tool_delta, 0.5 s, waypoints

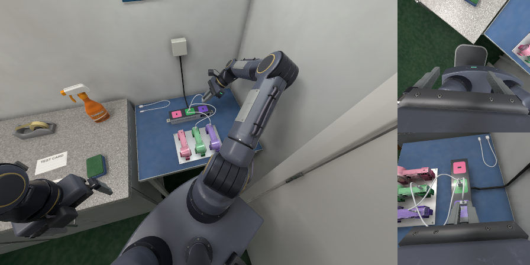R 33 624 613, -62 76 -16, -25 0 97, 15. L -287 428 40, 0 100 0, 69 0 72, 110. Base. Head -45 58. Camera 737, 0 85 53, 100 0 0

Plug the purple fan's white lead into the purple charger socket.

R492499509500499500485 L500500500 B500500500 E501500
